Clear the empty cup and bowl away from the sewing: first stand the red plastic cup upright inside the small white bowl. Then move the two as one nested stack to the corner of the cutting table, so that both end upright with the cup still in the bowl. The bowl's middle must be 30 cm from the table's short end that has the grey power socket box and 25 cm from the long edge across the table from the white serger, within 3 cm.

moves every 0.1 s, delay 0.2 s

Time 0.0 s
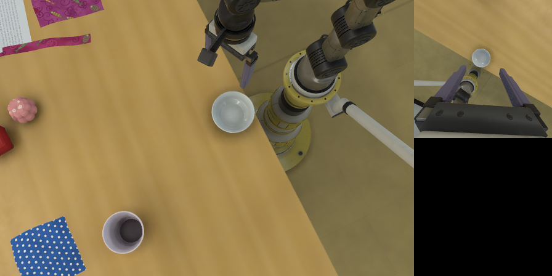C579 R510701324498599484424509564080e577663354

hold
R498502497500499500500
R496504492500498501500
R492508483499497503500
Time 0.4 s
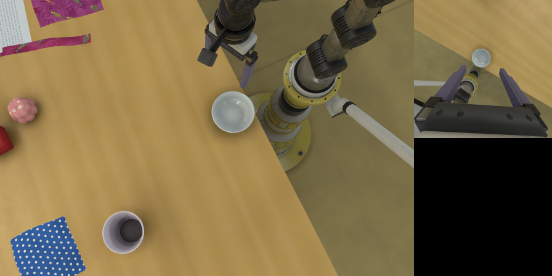C579 R510701324498599484424509564080e577663354

R487512474499496504500
R482516466498495506500
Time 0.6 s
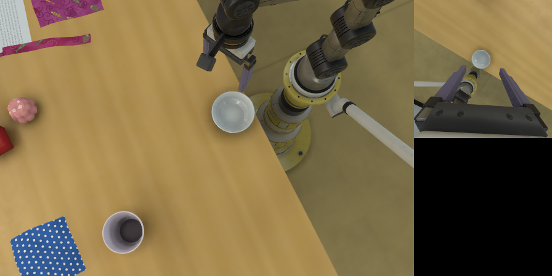C579 R509702322497599484422508563080e577663353

R478519460496495509500
R477520456495496511500
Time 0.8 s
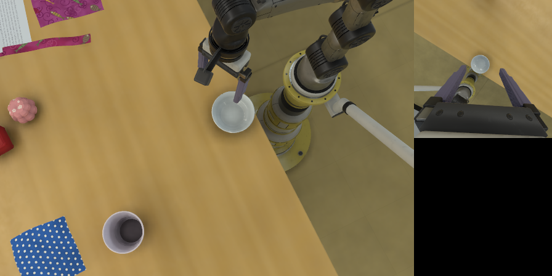C579 R505705315494598483420505560080e575663352

R476520455494498513487
R475520455492499514500
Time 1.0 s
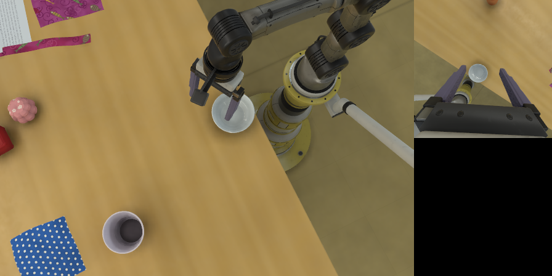C579 R500709306487597480418501557080e572664351

R475519455491499514483
R476519454491500513500
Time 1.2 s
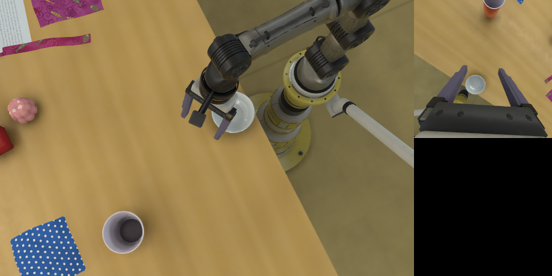C579 R495714296478594475417495556068e571664349

R476520454491500513490
R476520455492501512500
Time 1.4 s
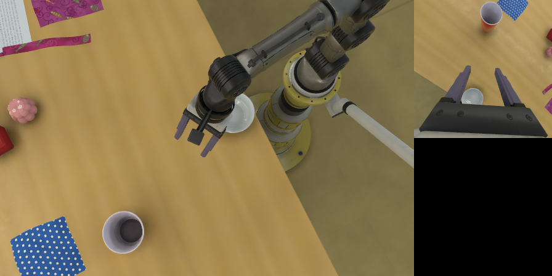C579 R489718286469590469417491556057e569665347

R476519455492501510489
R476521456493500507500
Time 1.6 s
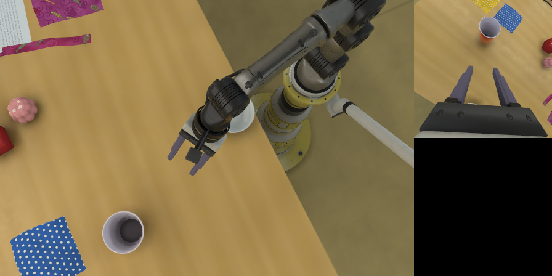C579 R485722278463586465418487556047e567666344

R477522457494500505500
R477524458495500502500
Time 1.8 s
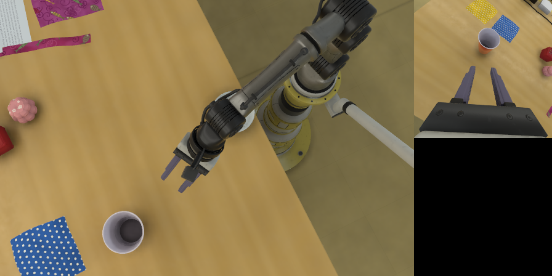C579 R479727266455580460420484558036e563667340

R477525459
R479525464498500500500
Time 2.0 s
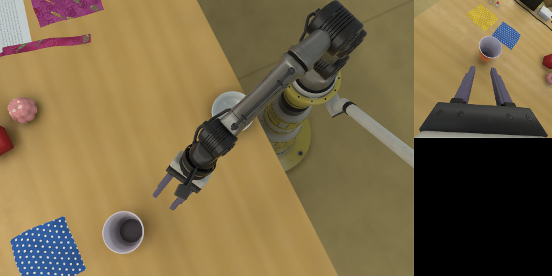C579 R474732256453577457420484558036e558670334

R481524471
R485520480499500500500
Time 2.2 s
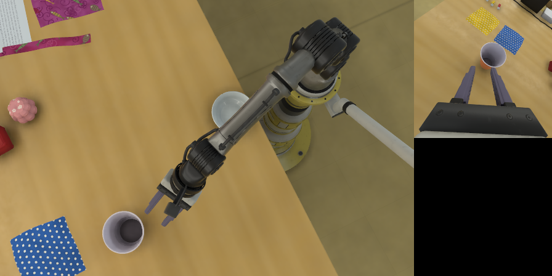C579 R469738248454577456420485558036e551674327

R490515487
R494508493
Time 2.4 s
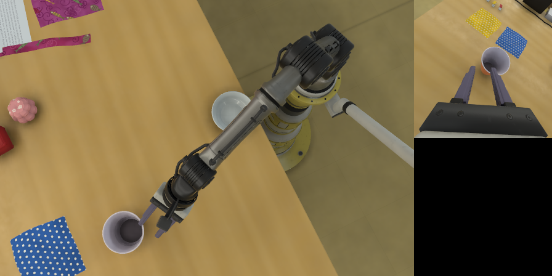C579 R465743242454577455420486559036e546679321

hold
hold
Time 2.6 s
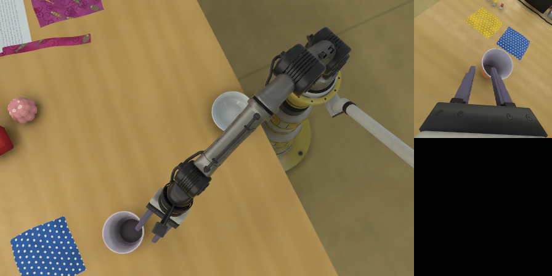C579 R463745240454577455420486559036e543681318

hold
R498504498
R495508496
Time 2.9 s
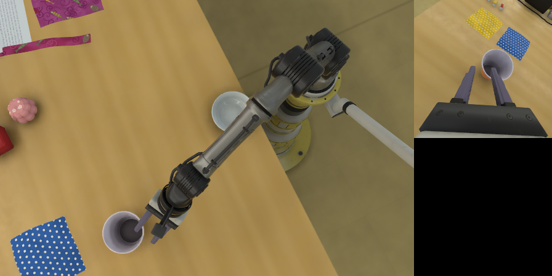C579 R463746239454576455420486559036e543682317

R491514492
R488519489500500500495
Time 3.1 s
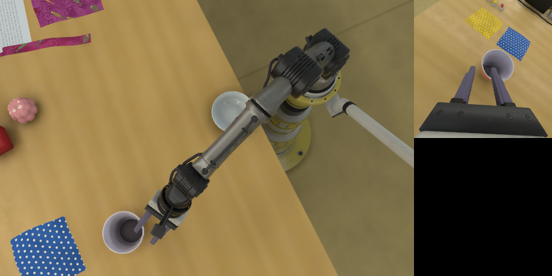C579 R462747239454576455420486559036e542682317

R487521489
R489518490500500500495
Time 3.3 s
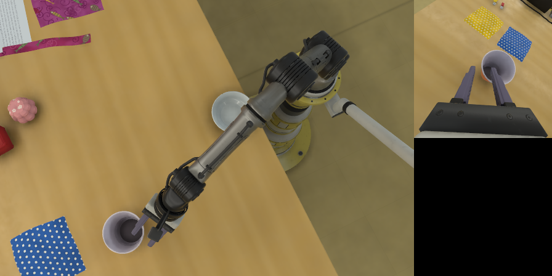C579 R460749237454576455420486559036e540684315

R492513492499500500495
R494509494499500500495
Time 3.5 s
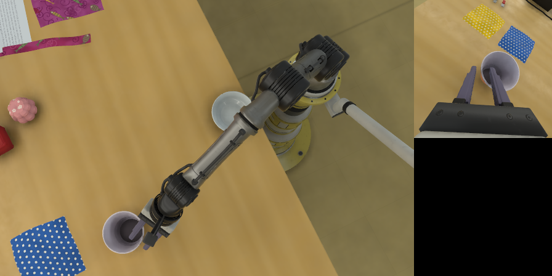C579 R457755234454577455420486559029e537688312

R496505497500500500497
hold
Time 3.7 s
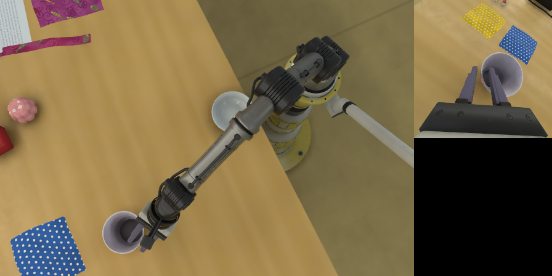C579 R456757233454576455420486559026e535690310

hold
R501499500500500500495
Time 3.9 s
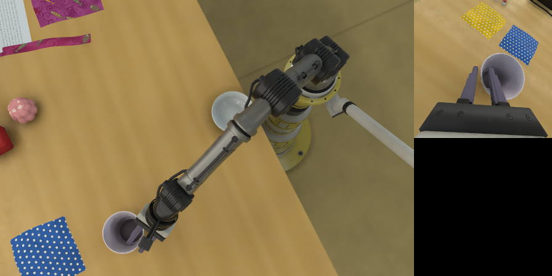C579 R455759232454577455420486559023e534691310

hold
R500500500500500500495
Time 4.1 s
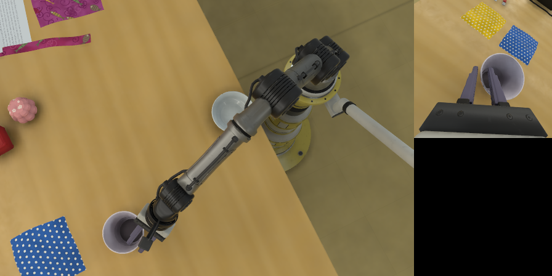C579 R455759232454576455420486559018e534691310

hold
R500500500500500500496
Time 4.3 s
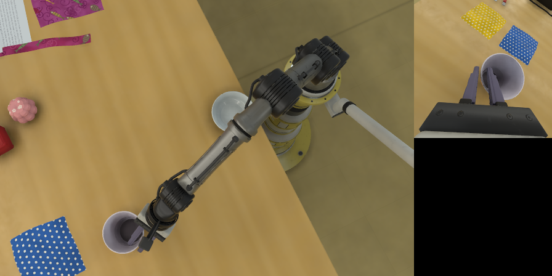C579 R455759232454577455420486559018e534691310

hold
R500500500500500500497
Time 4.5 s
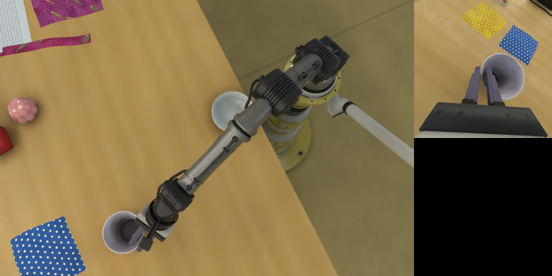C579 R455759232454577455420486559013e534691310

hold
hold
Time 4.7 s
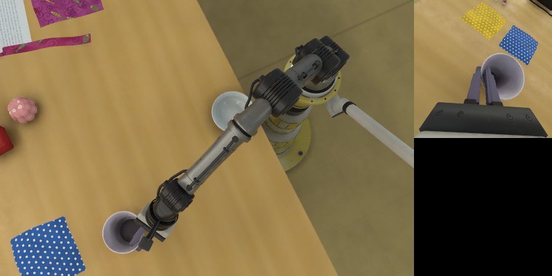C579 R455759232454577455420486559006e534691310

hold
R500494501
R501487502
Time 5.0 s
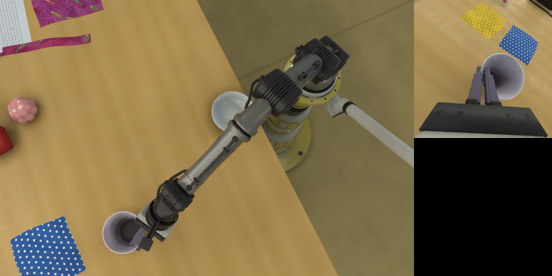C579 R455759232454576455420486559006e534691310

R505477506
R511472512
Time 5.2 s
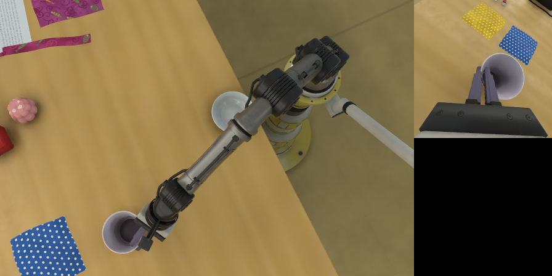C579 R455757233454576455420486559006e534691310

R518471522500501500500
R526475531
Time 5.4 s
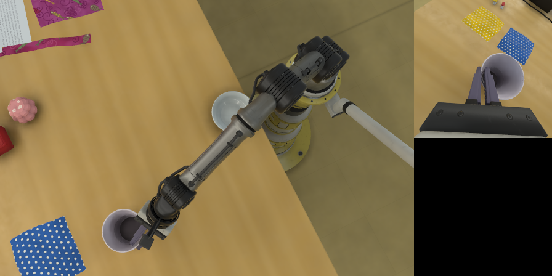C579 R457751234454576455420486559006e536689311

R530482536500501500500
R532489539
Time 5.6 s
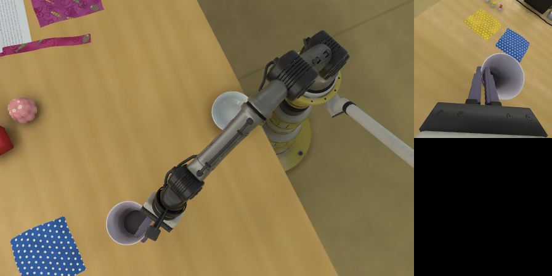C579 R461745240453576455421486559006e540684316

R533495540501501499500
R534498539501501499500
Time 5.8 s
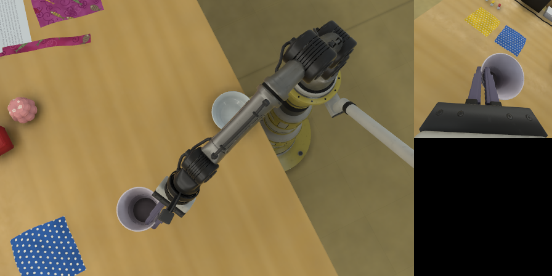C579 R468742248453576455421486560006e547677323

R534500539501501500500
R533500540500502500500
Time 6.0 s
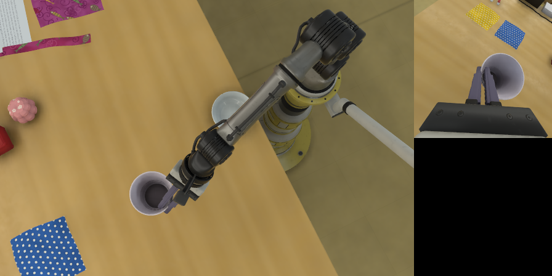C579 R476741257453576456421487560006e555672331

R533501540
R533501540501502499500
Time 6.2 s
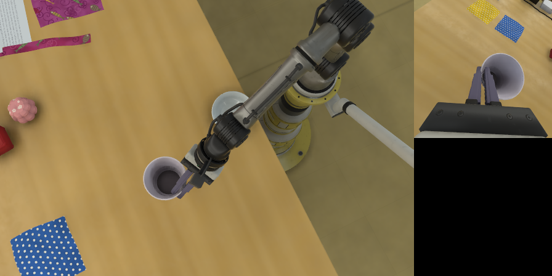C579 R483741266452576456422486561006e562669338

R533501540501502499500
R533500540501502500500
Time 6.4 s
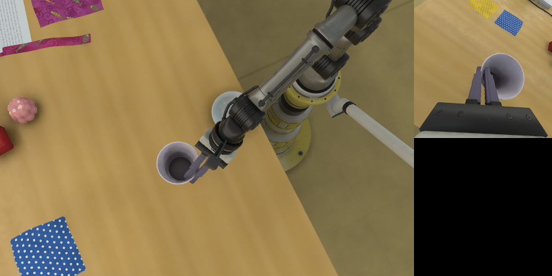C579 R489741272452576456423486562006e570667345

R533500540501502500500
R533501540500503499500
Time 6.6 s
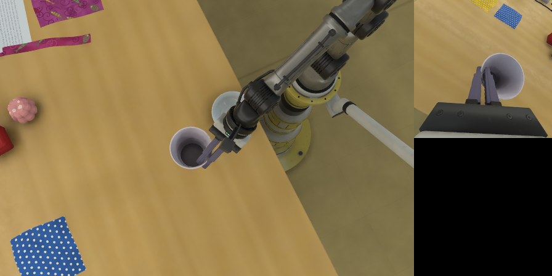C579 R498741283451576457424486563006e578666353

R533502539500503499500
R532503538501503500500
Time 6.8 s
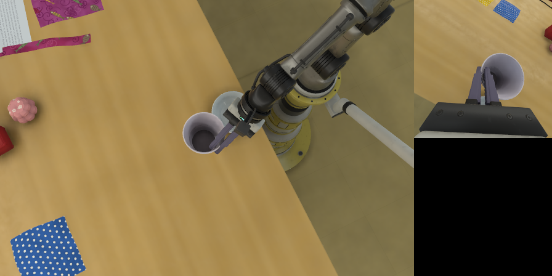C579 R506741292450576458425486565006e587667360

R528504535501503500500
R523505529501503499500
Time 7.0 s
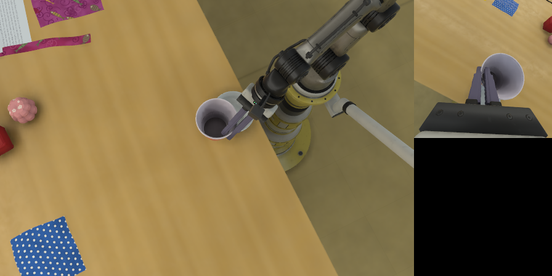C579 R513741301449576459426487566006e596669367

R516507519500502499500
R509508511
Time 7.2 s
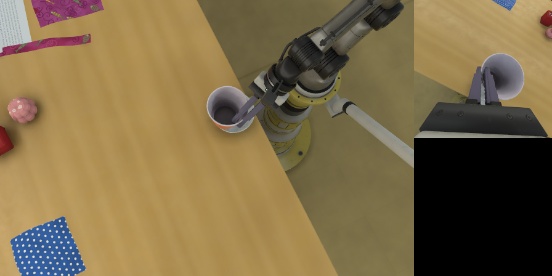C579 R519742308448576461428486568006e605672374

R504506505501501500500
hold
